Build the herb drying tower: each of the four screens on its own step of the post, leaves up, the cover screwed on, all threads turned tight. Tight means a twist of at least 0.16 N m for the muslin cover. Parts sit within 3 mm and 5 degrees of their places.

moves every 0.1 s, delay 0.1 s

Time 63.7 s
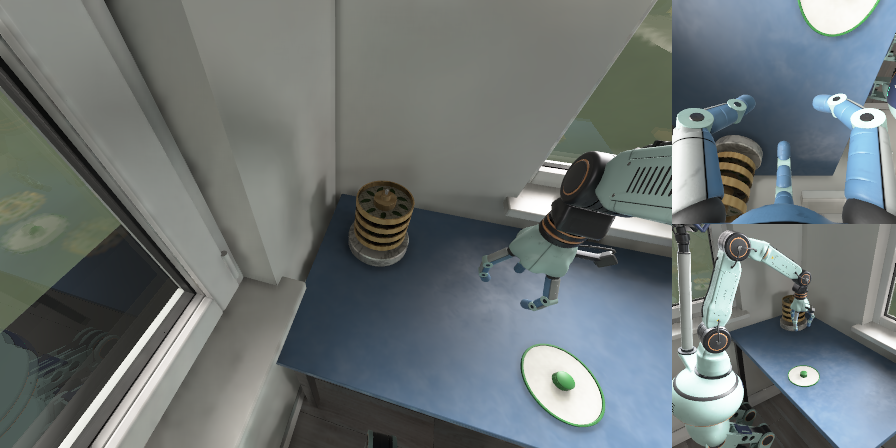C549 R593620316499600500427500432074t500455646i539522646m461522646e564512247

R533525464500513499500
R532524466499513499500
R532525466499513499500
R531525466499513499500
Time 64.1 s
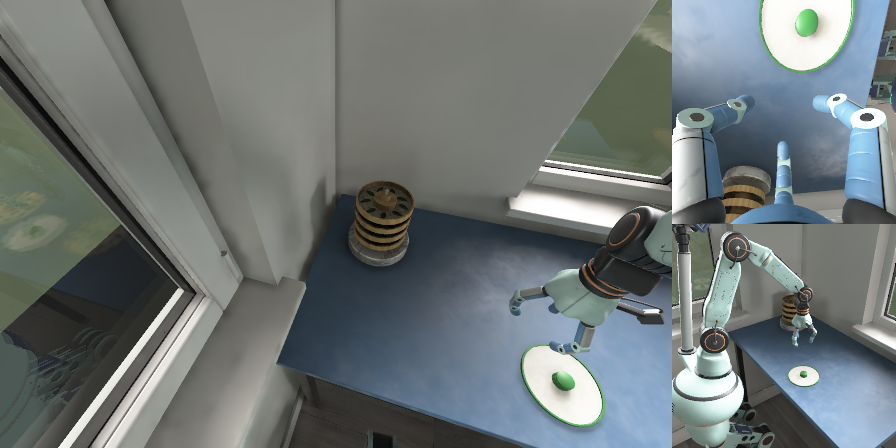C549 R608631300500600500415500448074t500455646i539522646m461522646e568512247

R531526466500513499500
R529527469500512499500
R525528473499511500500
R517526481499507500500
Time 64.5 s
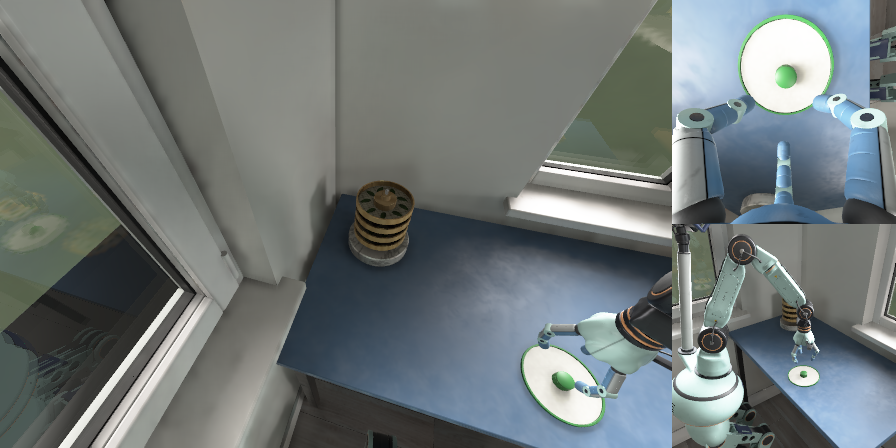C549 R620643287499600500407499464074t500455646i539522646m461522646e577515250

R510522490
R505514495
R501505498500500499500
R500500500
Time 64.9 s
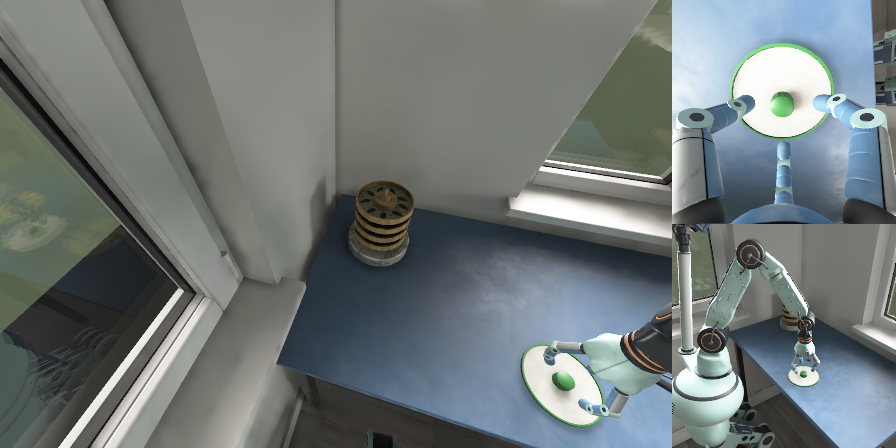C549 R623649284500600500406500466074t500455646i539522646m461522646e581518252

hold
hold
R501506501t500504500i496498500m504498500
R501511501t500511500i490494500m510494500
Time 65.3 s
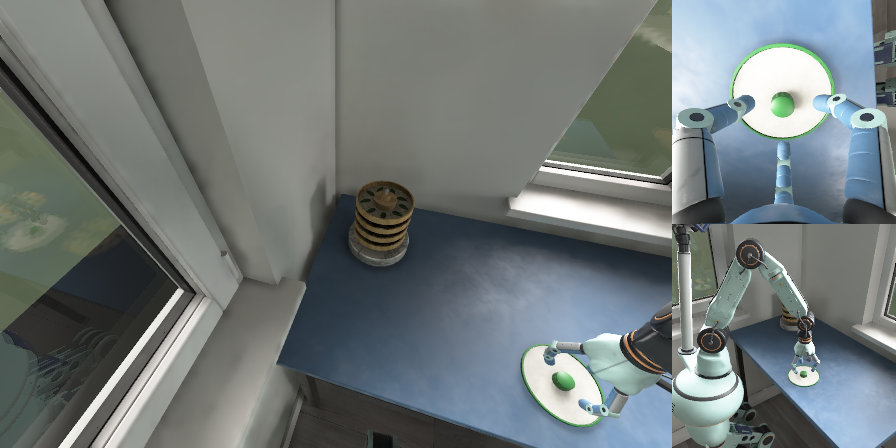C549 R624650284500600500406500466073t500456646i539522646m462522646e582518253

R501513501t500511500i490494500m510494500
R501513501t500502500i496498499m504498499
R501513501t500511497i485492495m515491495
R500512500t500504500i495497499m505497499
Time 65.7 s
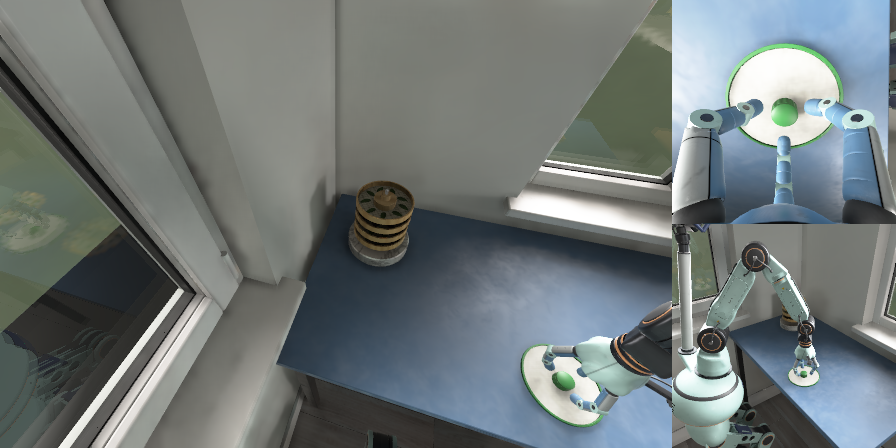C549 R624656285500600500406500466050t500465646i528516645m472516645e585521256

R500507500t500513497i485491495m516491495
Rt500500501i500500501m500500501
Rt500496502i506503503m494504503
Ri509506504m490506504
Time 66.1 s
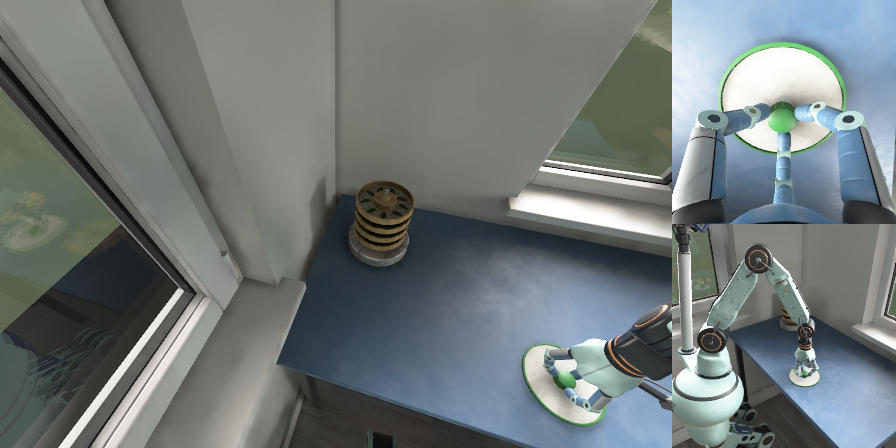C549 R624657285500600500406500466041t500470646i524514645m476514646e586522257

Rt500503501i499500502m501499502
Rt500512500i491495500m510494500
Rt500512500i489494500
Rt500503499i496498499m504498498
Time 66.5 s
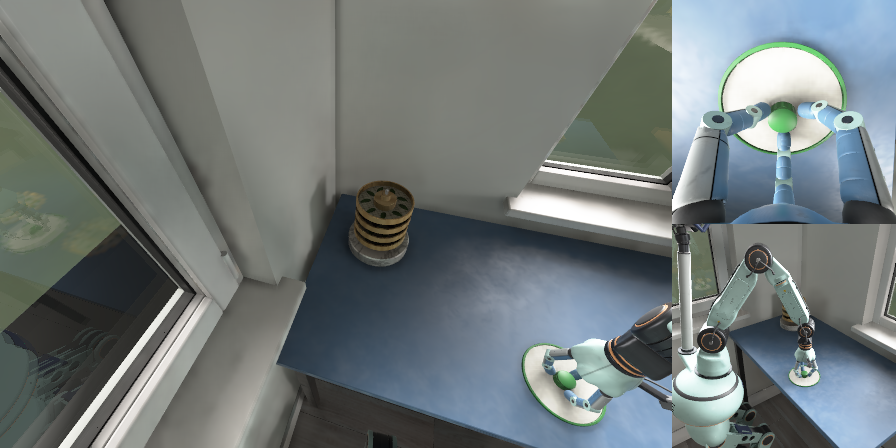C549 R624657285500600500406500466030t500477647i520512647m480512647e586522257

Rt500510495i486492493m514492493
Rt500520489i475485484m525485484
R500498500t500526486i469482478m531482478
R500489500i471483480
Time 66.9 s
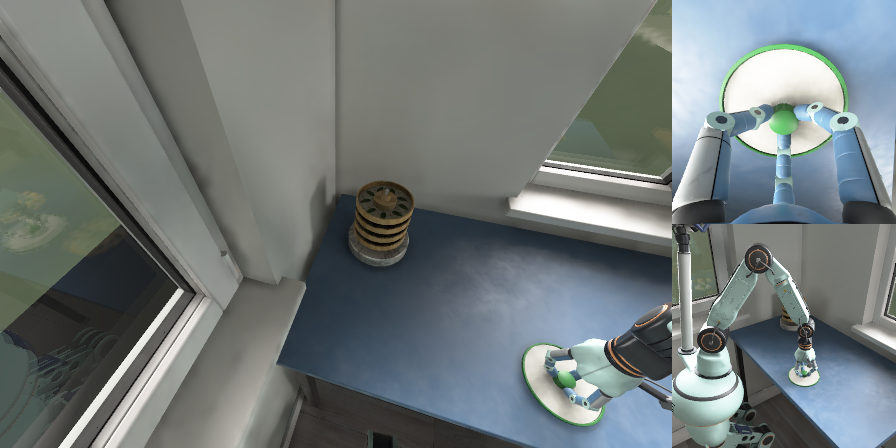C549 R624657285500600500406500466026t500479646i518510645m482510645e586522257

R498479502t500519491i477487486m524486486
R492471509500496500500t500516492i480489488m521487488
R484468517500491500500
R475469527500488500500
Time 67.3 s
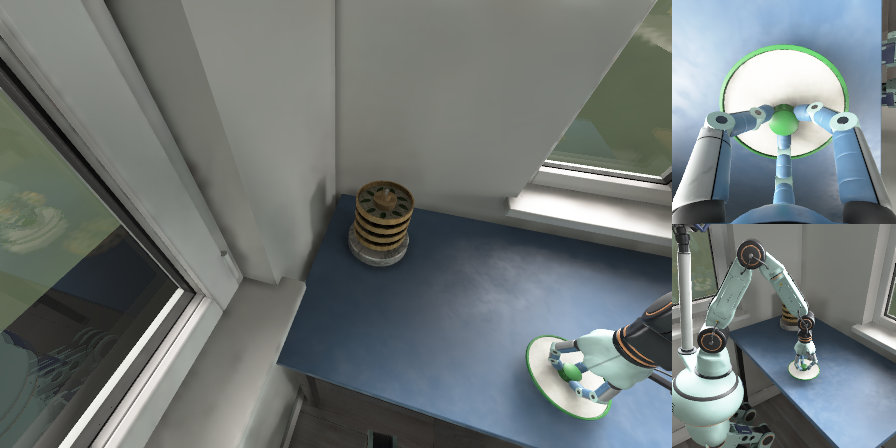C549 R620646289500600500408500460026t500478646i518510645m482510645e578517252

R470473533500487500500t500519490i477487485m524486485
R468476535500487501500t500522489i474485483m527484483
R467475536500487501500t500524487i471484481m529483480
R467475535500487501500
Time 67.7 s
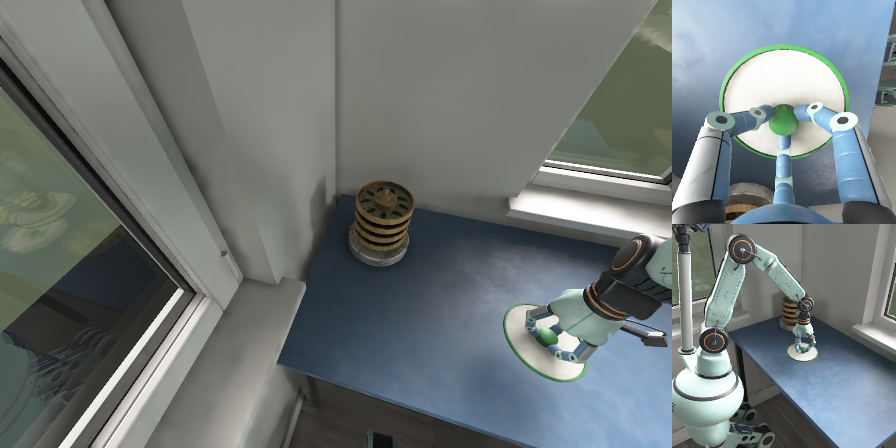C549 R606634303501600500418501443026t500479645i518510645m482510645e569514250

R467476535500487501500
R467476535500487501500m529482480
R467475536501487501500
R468476535501487501500
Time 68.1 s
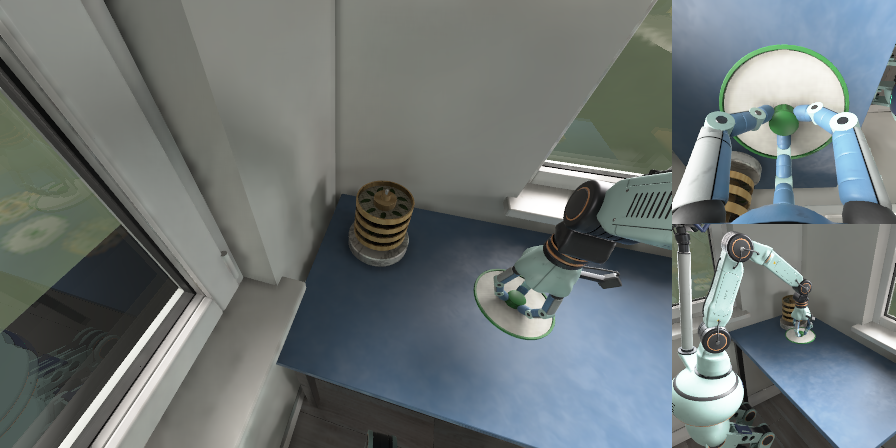C549 R589622320501600500432500426026t500479645i518511645m482510645e565513250

R467476536500487501500
R467476536500487501500
R467476535500487501500
R467476535500487500500
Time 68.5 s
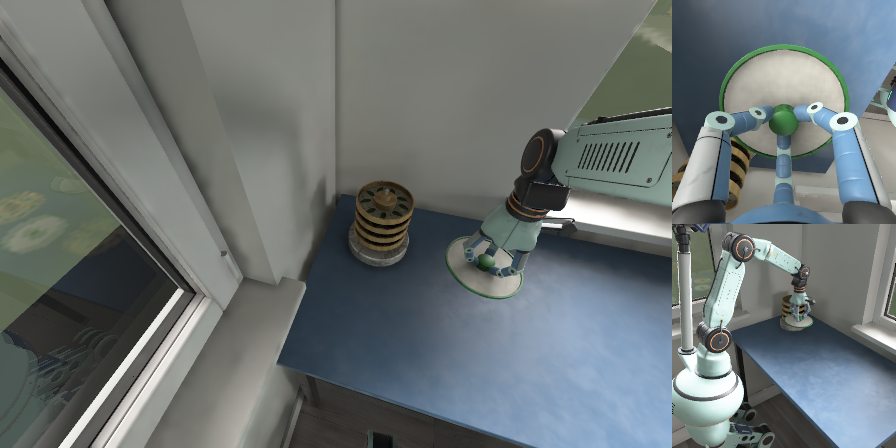C549 R576612333500600499446500416026t500479645i518511645m482510645e562515255

R466477537501487500500
R465480537501487501500
R465484537500487501500
R464487539500487501500
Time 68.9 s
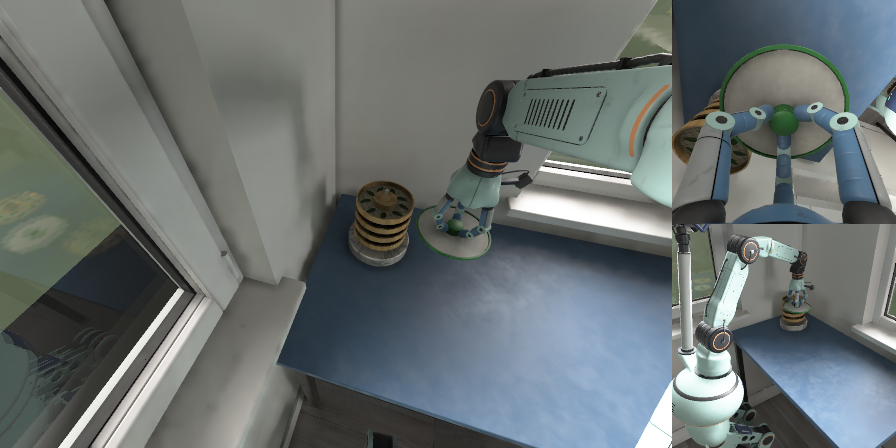C549 R559602351501600500466500406026t500479645i518511645m482510645e559520265

R463491540500486501500
R463495540501486500500
R464499539501487500500
R465501536500488501500
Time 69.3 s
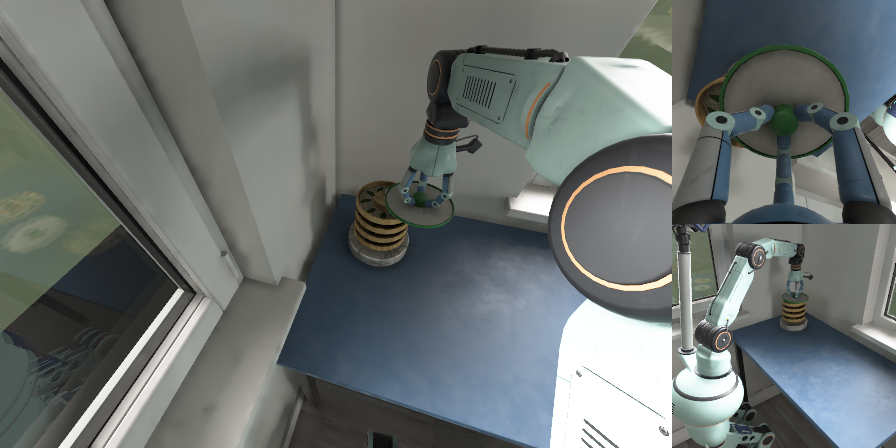C549 R542600368501600500486500401026t500479645i518510645m482510645e552532280

R469502533500490501500
R476502526501494501500
R483501519
R491500510
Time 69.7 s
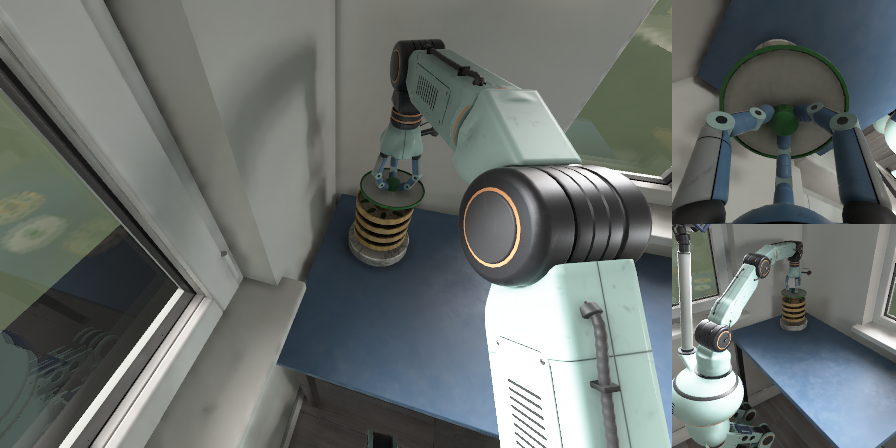C549 R533601378500600500494500400026t500479645i518510645m482510645e546546292

hold
hold
hold
hold
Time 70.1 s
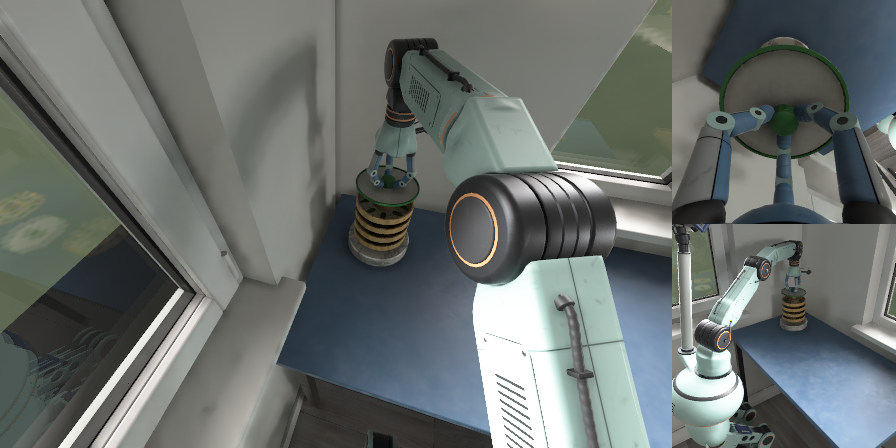C549 R532601378500600500494500400026t500479645i518510645m482510645e546547292

R500501500
R500502500501500499500
R501504499501500498500
R501505499501500498500
R500505500
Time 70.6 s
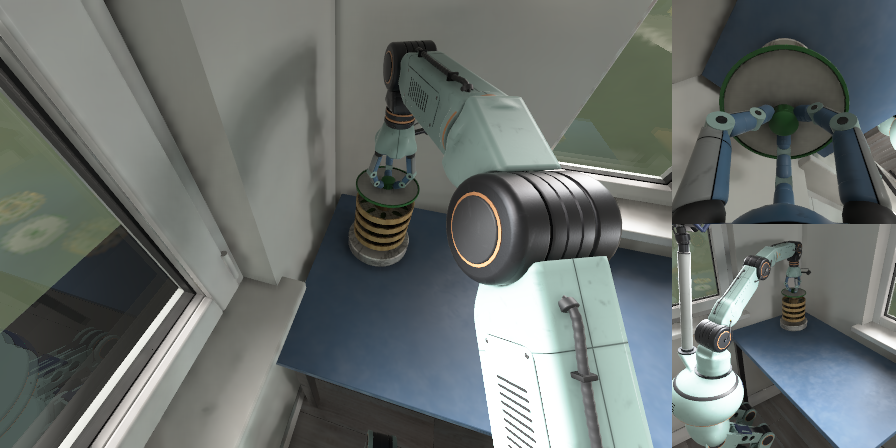C549 R533602378501600501494501400026t500479645i518510645m482510645e546545291

R499504500
R500504500
R500503500
R500504500
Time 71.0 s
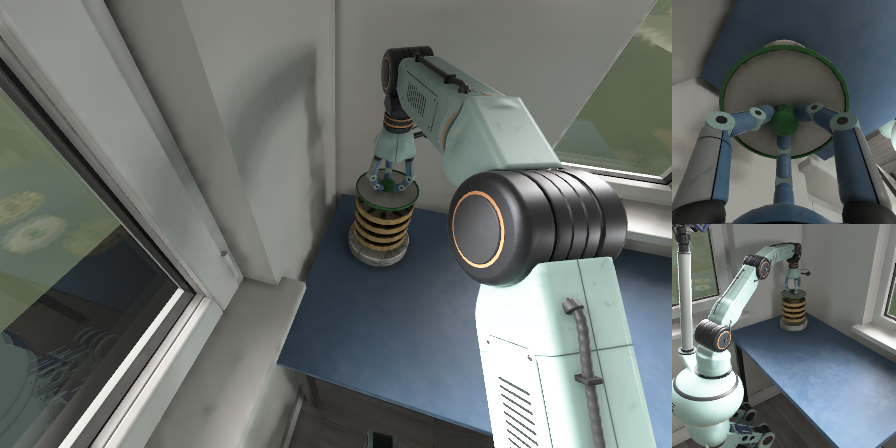C549 R533604378502600502494502400026t500479645i518510645m482510645e546545291

R500504500
R500505500
R500504500
R500504500
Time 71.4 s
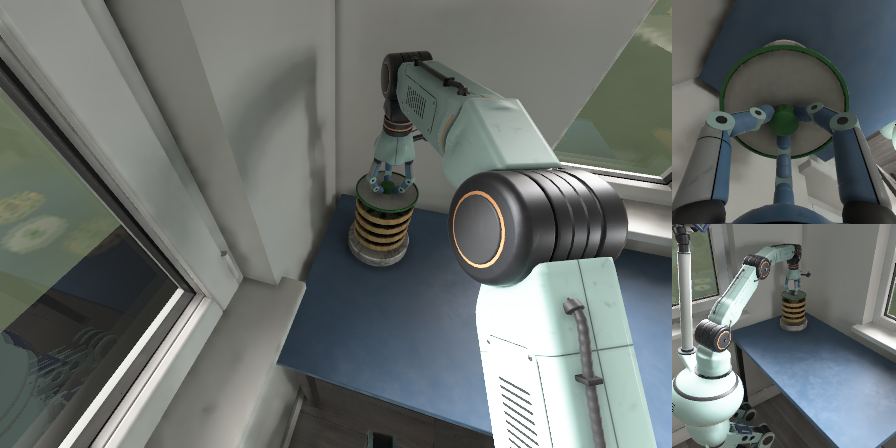C549 R533606378502600502494502400026t500479645i518510645m482510645e546545291

R500504500
R500503500
R500500500i472483481
hold
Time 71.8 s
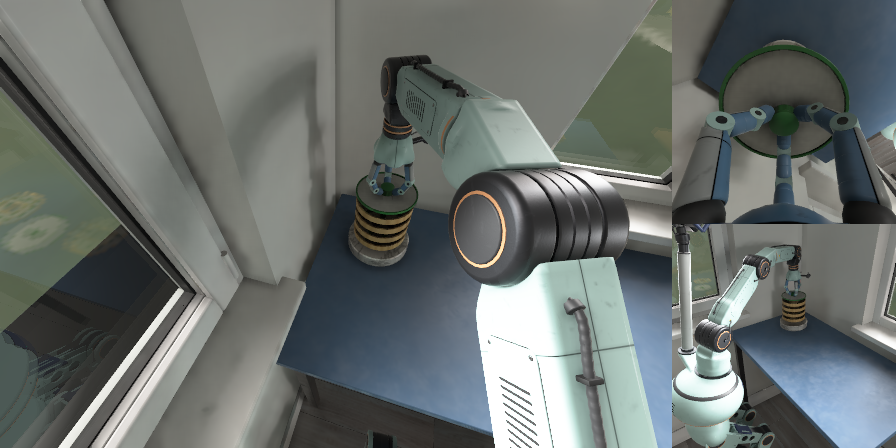C549 R533607378502600502493502400026t500479645i518511645m482510646e546545291

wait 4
R500500500499505501500
R500500500498514502500
R500500500499531502500
R500500500500546501500m529481479
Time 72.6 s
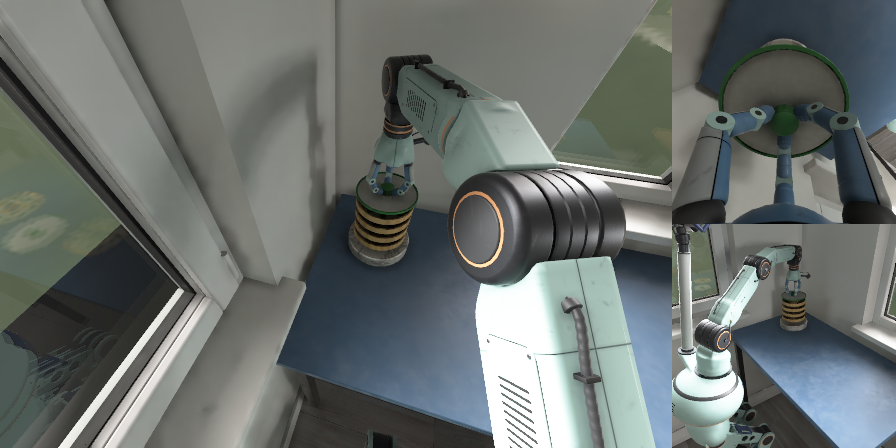C549 R533607378500600500478500402026t500479645i518510645m482511646e546546292

R499500500500553500500t499520490i474485484m526482482
R499500500500553500500t499522489i473485482m527481480
R499500500500554500500t499523488i471484481m528480479
R499500500500555500500
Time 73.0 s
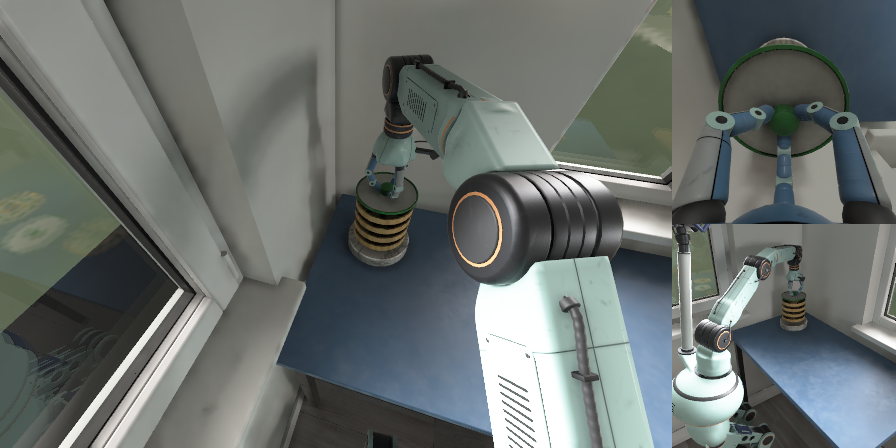C549 R533607378500600500416501446026t500479645i518510645m482511646e546546292

R499500500500555500500i472484481
R499500501500555500500
R499500501500553500500
R499500501500554500500
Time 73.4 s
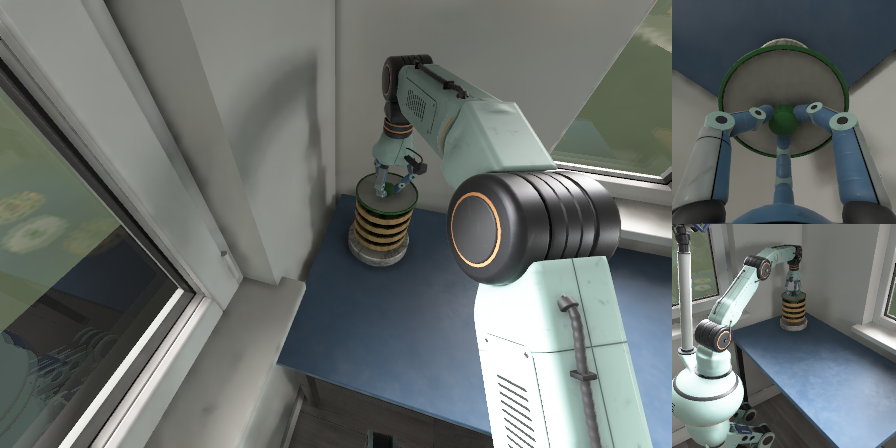C549 R532607378501600499406501535026t500479645i518510645m482510646e546547292

R500500501501554500500
R500500501501553500500
R500500501500554500500
R500500501500555500500
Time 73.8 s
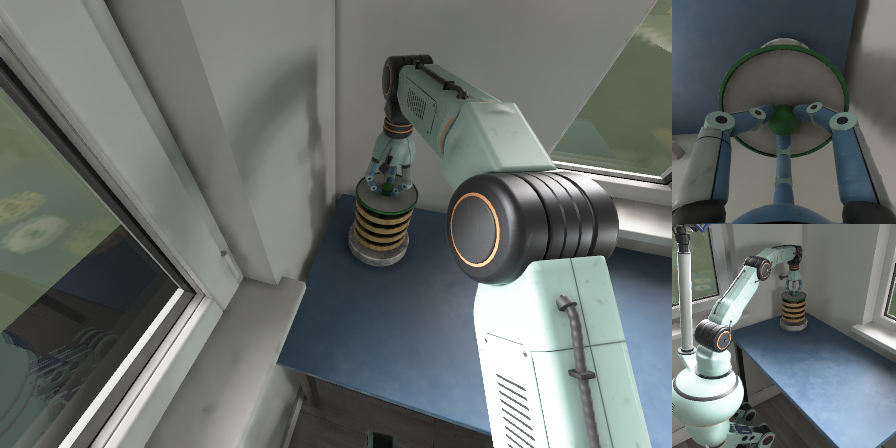C549 R532607378500600499452501588026t500479645i518510645m481510646e546547293

R500500501501555499500
R500500501501555499500
R500500501500553500500
R500500500500554500500
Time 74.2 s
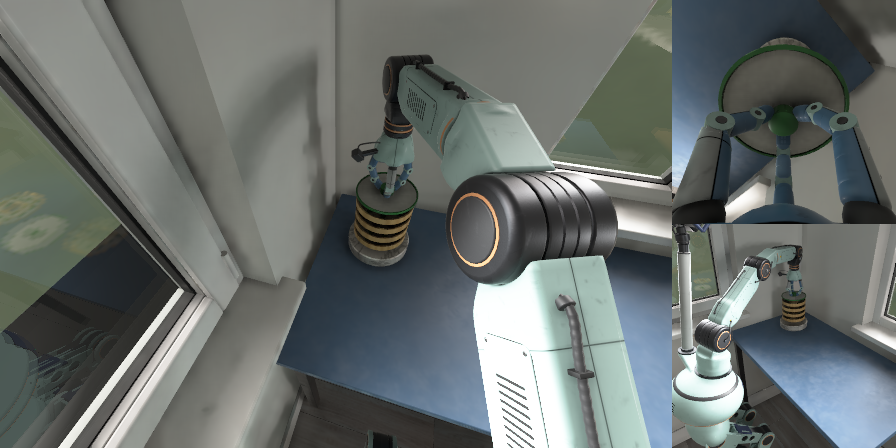C549 R532607378499600499542501591026t500479645i517510645m481510646e546547293

R500500500500554499500
R500500500500555499500
R500500500501553499500
R500500500501554499500
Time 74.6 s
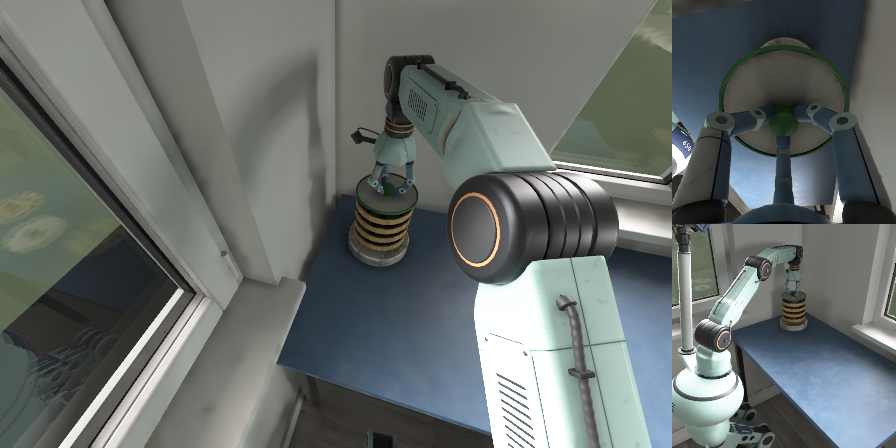C549 R533607378499600500595501532026t500479645i517510645m481510646e546546292

R500500500500554499500
R500500500499554499500
R500500500500555499500
R500500500500554499500
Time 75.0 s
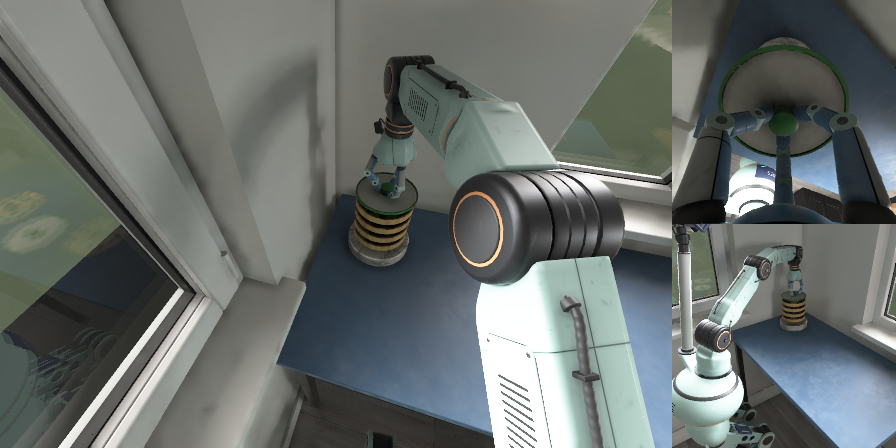C549 R533607378500600500593500462026t500479645i517510645m481510646e546546292

R499500500500555499500
R499500500500550499500
R499500500500532500500
R499500500499511500500t499523488i473484482m530481478
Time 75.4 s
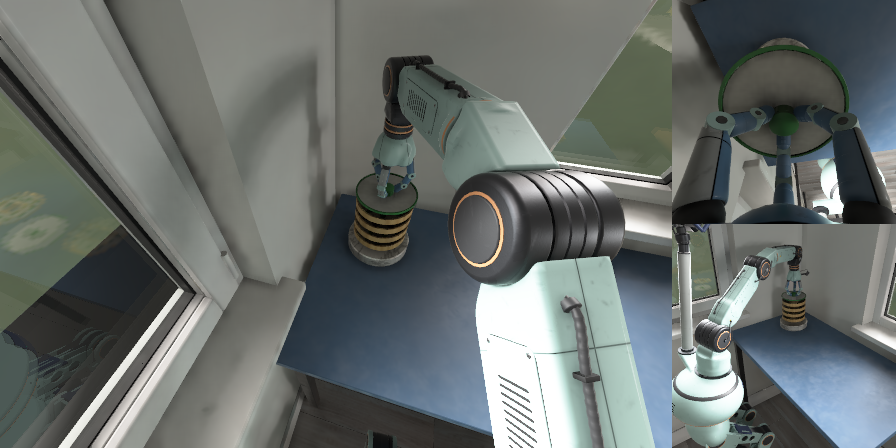C549 R533607378500600501539501408026t500479645i517510645m481510646e546546292

hold
hold
R499499500500499500500t499518492i479487488m524485485
R499499500500497500500t500506498i492495497m509494496
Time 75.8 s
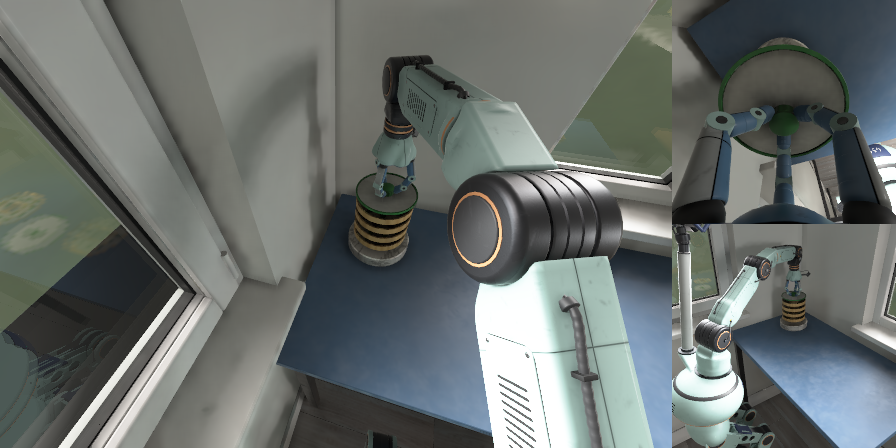C549 R533607378500600501538500407026t500479645i518511645m481510646e546546292

R499498500500492500500t500499500i501500500m499500500
R499498500499485501500t500497500i502501500m497501500
R499498500499469501500t500496499i503501499m497502499
R500499500500454500500
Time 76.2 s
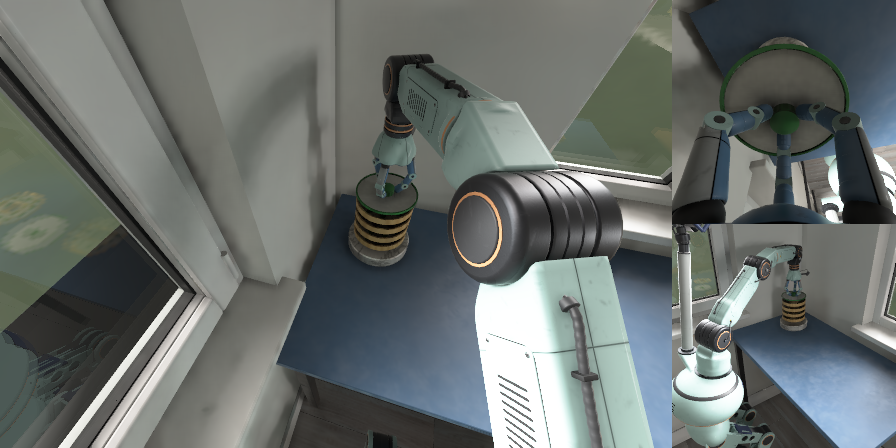C549 R532606378500600500567500426034t500475645i521513646m478512646e546546292

R500500500500447500500t500499500m499501500
R500500500500446500500
R500500500500445501500
R500500500500446501500t500499501i501501501m498501500
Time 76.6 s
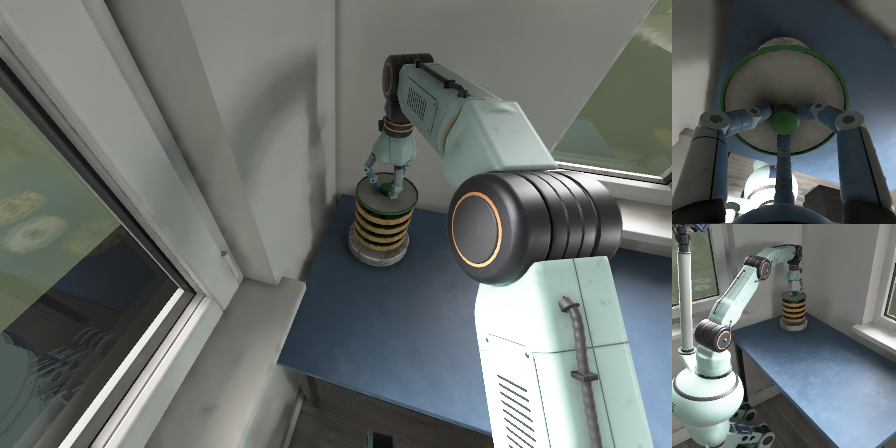C549 R532606378500600500599500489035t500475645i522513645m477513646e546546292

R500500500500446500500t500498501i502501501
R500500500500446500500t500497501
R500500500500446500500i502501501
R501500500500446500500i502501501
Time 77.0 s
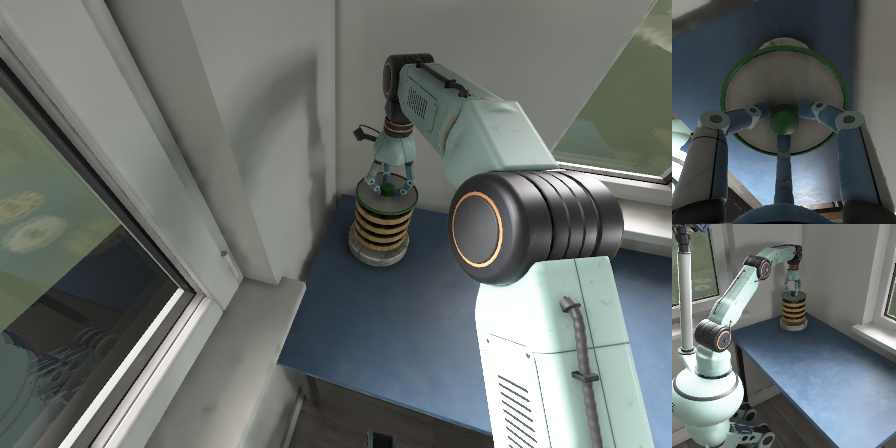C549 R532606378500600501569500572040t500472646i524514646m476514646e546546292

R500500500499446500500
R500500500499446500500t500499500
R500500500500446501500
R500500500500445501500
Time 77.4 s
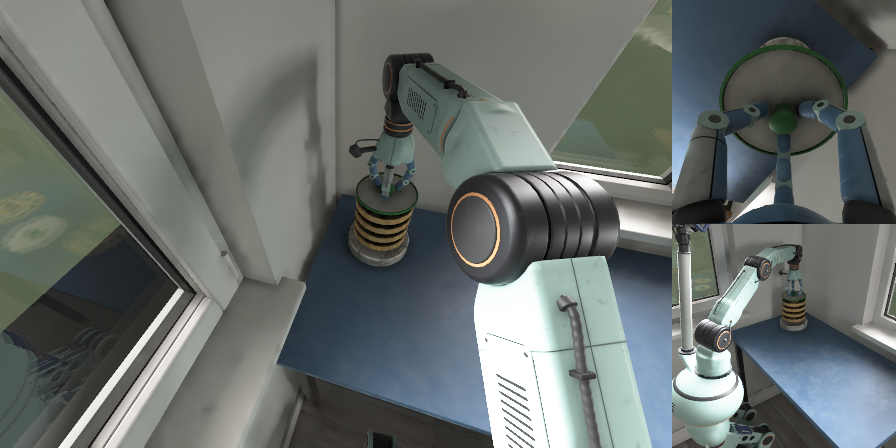C549 R533606378500600500506500600041t500471646i525514647m475514646e546546292

R500500500500445500500
R500500500500445500500
R500500500500446500500
R500500500500447500500
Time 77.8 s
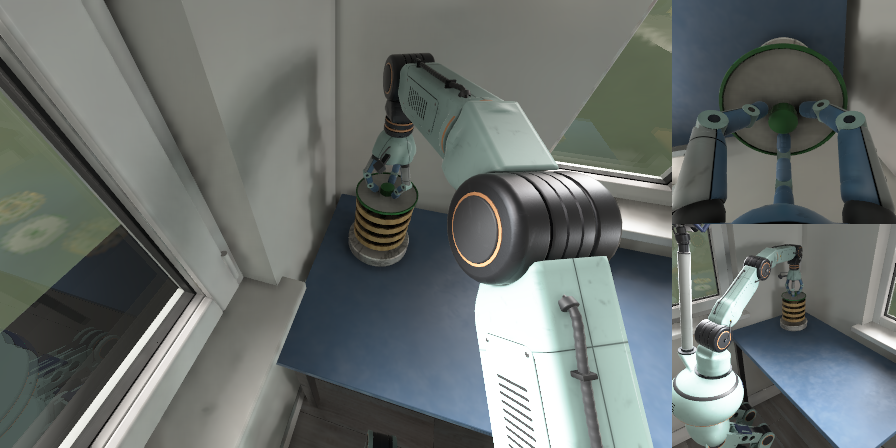C549 R533606378500600500430500571041t500471646i525514647m475514646e546546292

R500500500500447500500
R500500500500446500500
R500500500500445500500
R500500500500446500500
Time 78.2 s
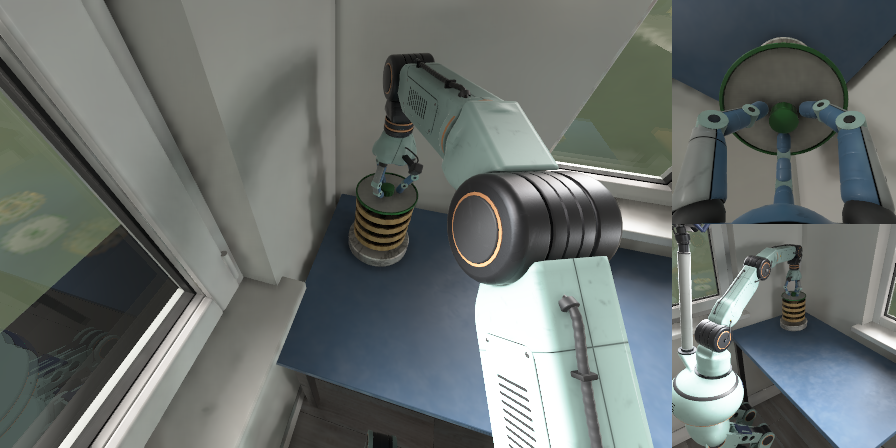C549 R533606378500600500400500498041t500471646i525514647m475514646e546546292

R500500500500446500500
R500500500500447500500
R500500500500445500500
R500500500500446500500
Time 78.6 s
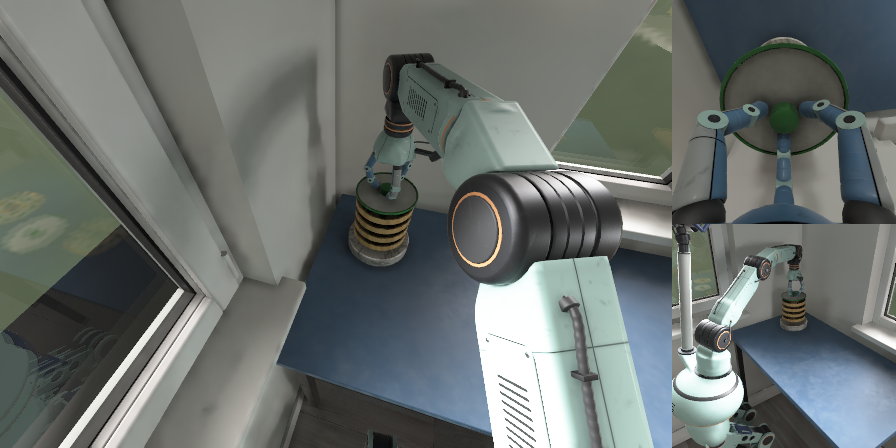C549 R533606378500600500441500419041t500471646i525514647m475514646e546546292

R500500500500446500500
R500500500500450500500
R500500500500469500500
hold
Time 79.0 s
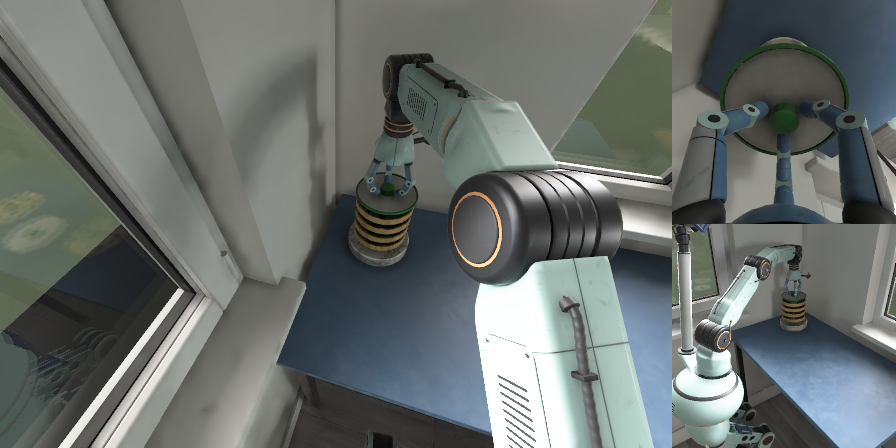C549 R533606378500600500494500400041t500471646i525514647m475514646e546546292

hold
hold
Rt500504500i496497500m503498500
hold
R500500500500501500500t500504501i495497500m503498501
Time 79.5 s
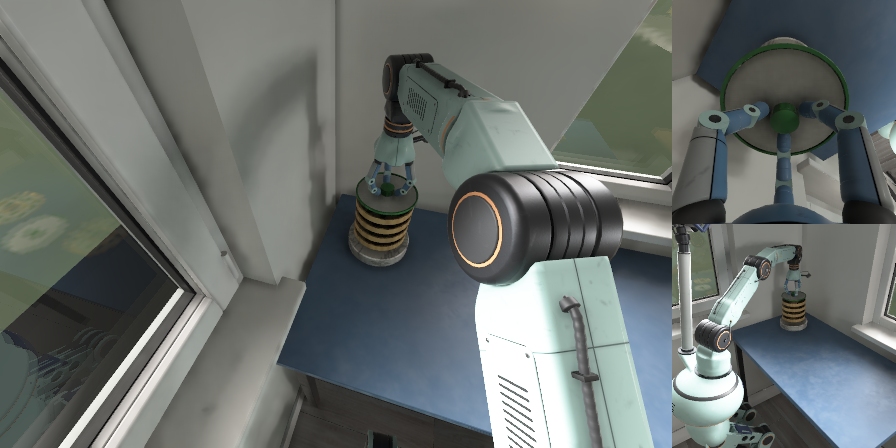C549 R533606378500600500495500400036t500474646i522513647m477513646e546546292

R500500500500503500500t500504501i495498500m503498501
R500500500500509500500t500505500i499500500m504498500
R500500500500518500500t500506500m505498500
R499500500500533500500t500505498i492496497m506497498
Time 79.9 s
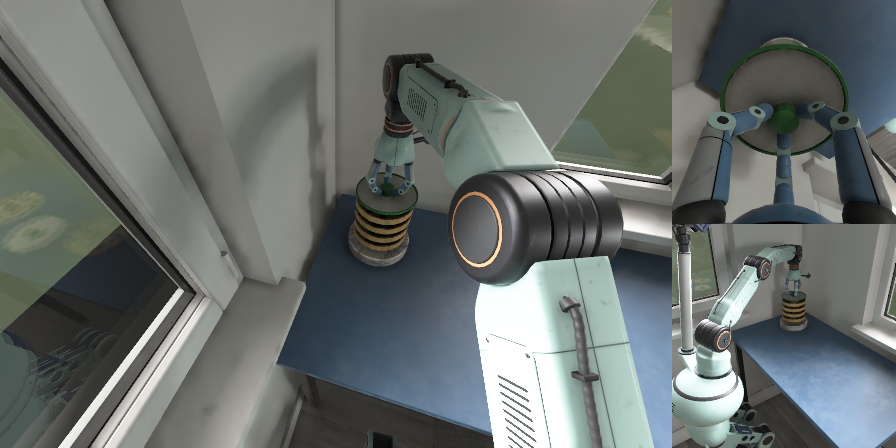C549 R533606378500600500481500402031t500478647i522512647m480512647e546546292

R500500500500546500500t500513494i481489491m515491492
R500500499500553500500t500520490i473485484m522486486
R500500499500554500500t500522488i471484481m525485483
R500499499500554500500t500524487i470482479m527484482
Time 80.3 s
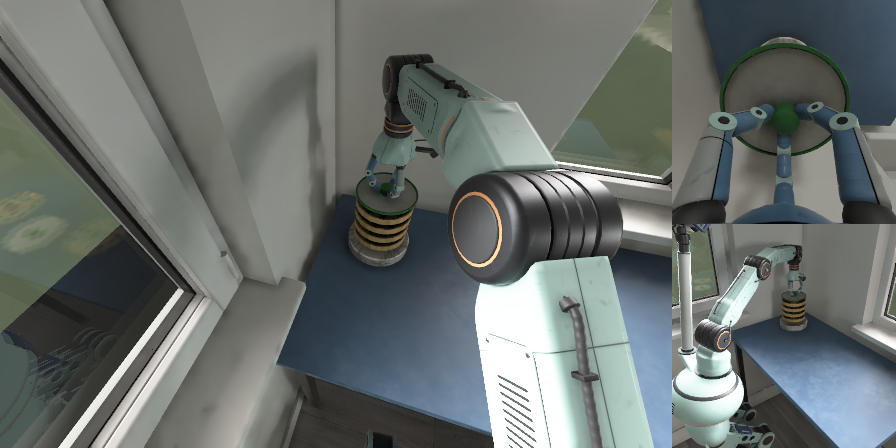C549 R533607378500600500419500442026t500479646i519511646m482510646e546546292

R500498499500553500500t500526485i468480477m530483479
R499498499500553500500
R499498500500554500500m530484479
R499498500500555500500
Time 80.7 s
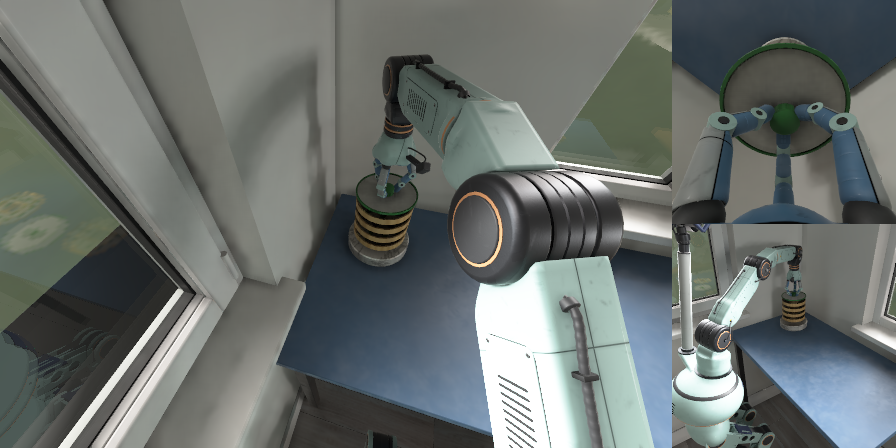C549 R533607378501600500402501518025t500480646i518511646m482509646e546546292

R499498500500555500500
R499498500500554500500
R498498500501553500500
R498498500501553500500
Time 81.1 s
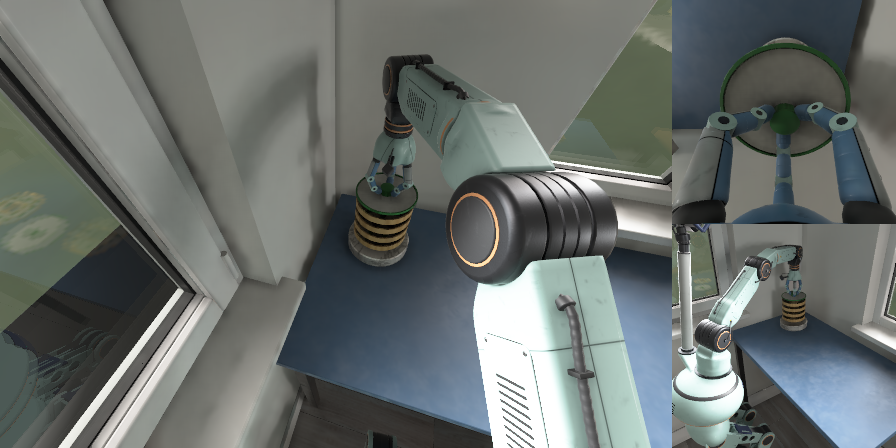C549 R533607378500600500446501584025t500479646i518511646m482509646e546547292

R498498500501555500500
R499498501501555500500i469479477m530485479
R499498501501554500500
R499498501501554500500
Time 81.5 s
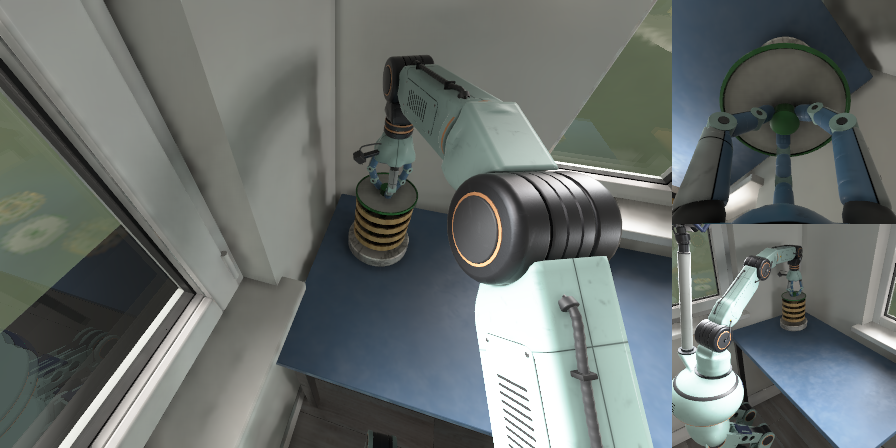C549 R533607377500600500525500597025t500479646i518511646m482509646e546546292

R499498501500554500500
R499498501500554500500
R499498501501553499500
R499498501501554499500
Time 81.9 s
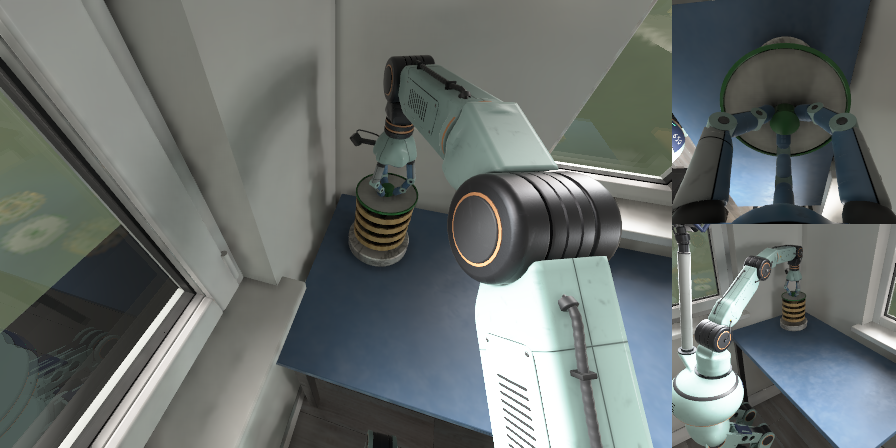C549 R533607377500600500592500539025t500480646i518511646m482510646e546546292

R499498501501554499500t500525486i470478477
R500498501500554499500
R500498501500554500500
R500498501500553500500
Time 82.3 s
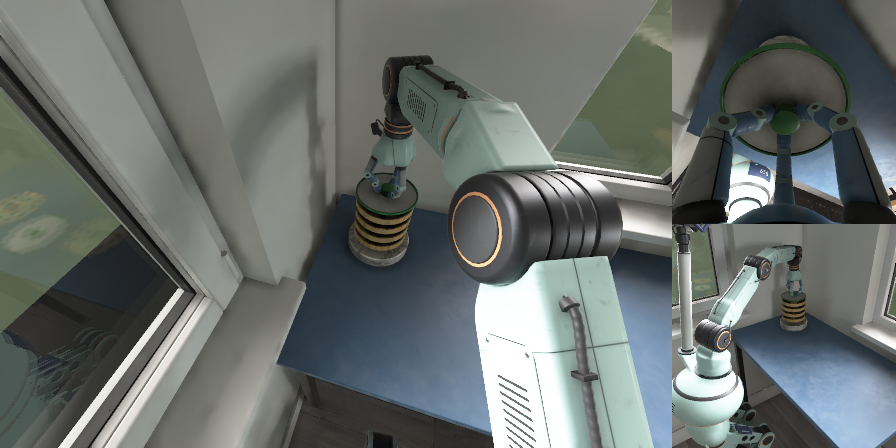C549 R532607377500600500595500469025t500480646i519511646m482510646e546546292

R500498501500554499500
R500498501500555499500
R500498501500551499500
R501498500500532500500
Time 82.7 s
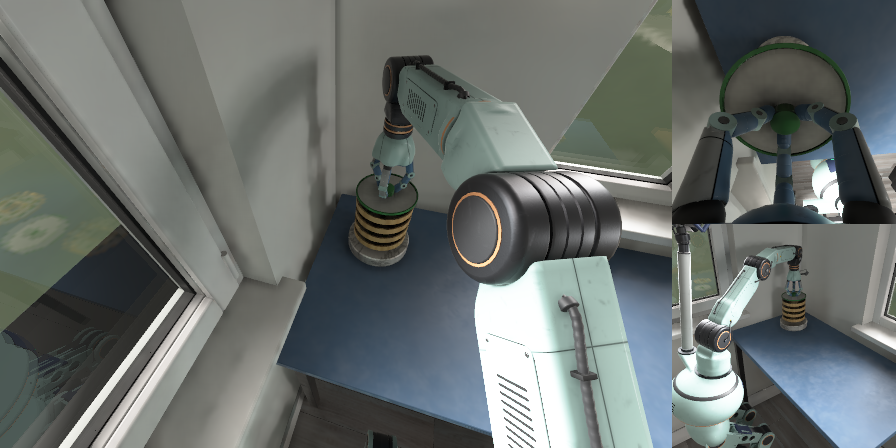C549 R532607378500600500545500410025t500480646i519511646m483510646e546547292

hold
hold
hold
R500498500500499499500t500513494i483487491m517492492
R500498500500497500500t500499500i499500500m501500500
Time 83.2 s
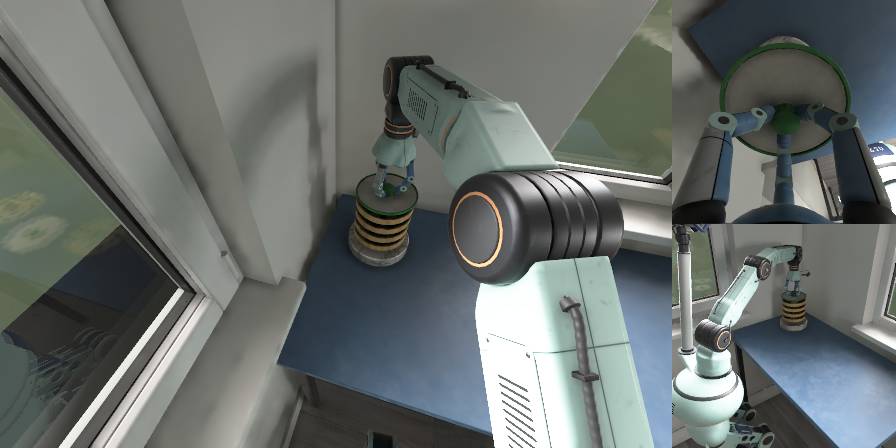C549 R532607378500600500536500407025t500480646i519511646m482510646e546546292

R501498500500493500500t500498500i502501500m498501500
R501498500500486500500t500496500i503501500m497502500
R500499500500469500500t500494500i505502499m495504499
R500500500499453500500t500494500i505502499m495504499
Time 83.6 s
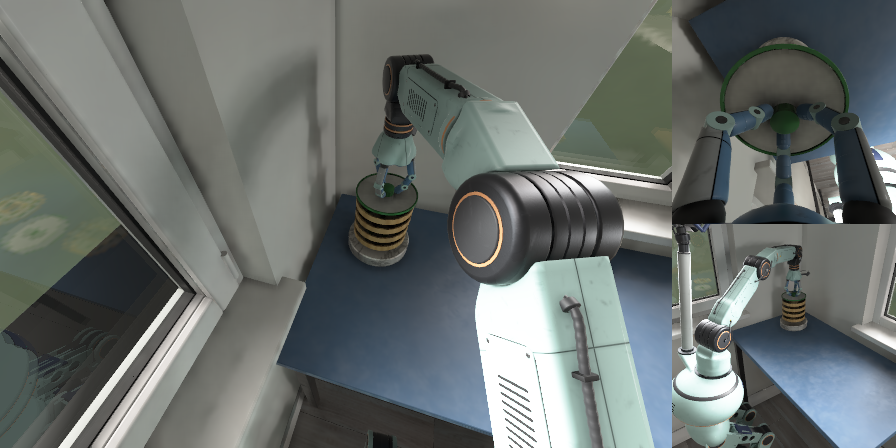C549 R533606378500600501552500414033t500476646i522513647m479512647e546546292

R500500500499447500500t500496500i503501500m496503500
R500501500500447501500m498501500
R500501499500446501500
R500500500500446500500
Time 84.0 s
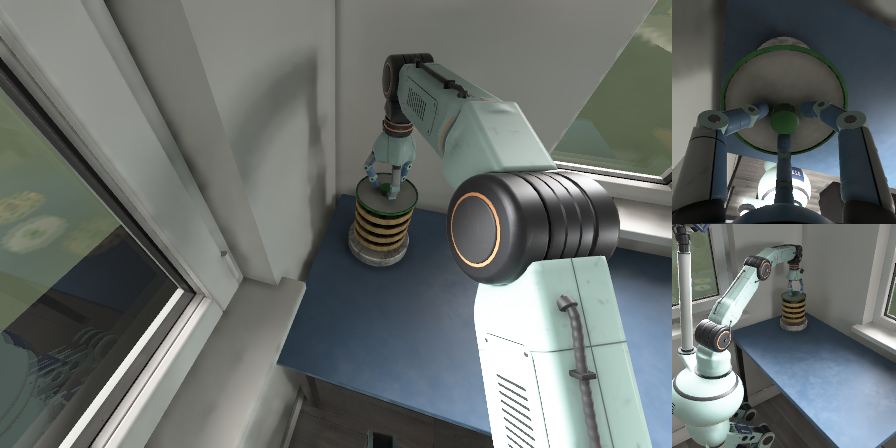C549 R533606378500600500597500477042t500471646i525515647m475515646e546546292

R500500500500446500500
R500500500500446500500m500500501
R500500500500446501500
R500500500500445501500
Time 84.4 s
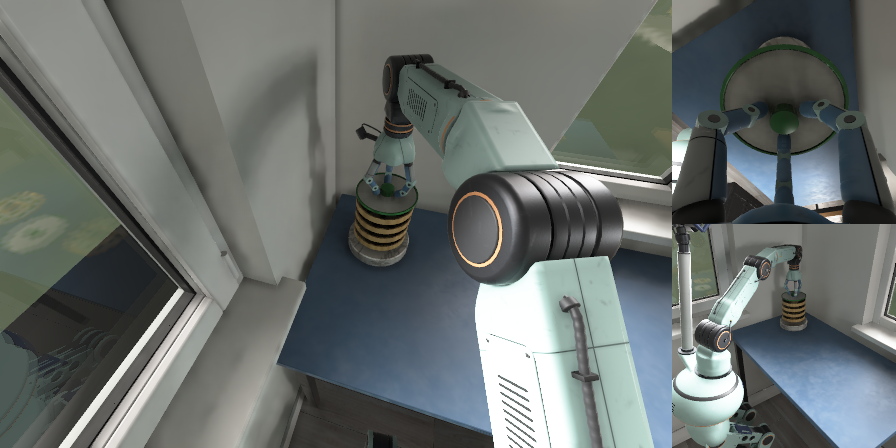C549 R532606378500600500577500564043t500471646i525514647m474515647e546546292

R500500500500447500500
R500500500500446500500
R500500500499445500500
R500500500499446500500
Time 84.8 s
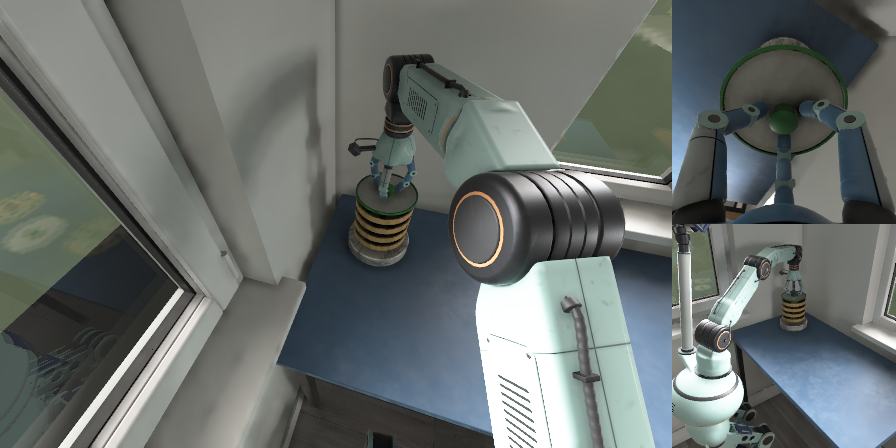C549 R533606378500600500516500599042t500471646i525514647m474515647e546546292

R500500500500446500500
R500500500500445500500
R500500500500446500500
R500500500500446501500
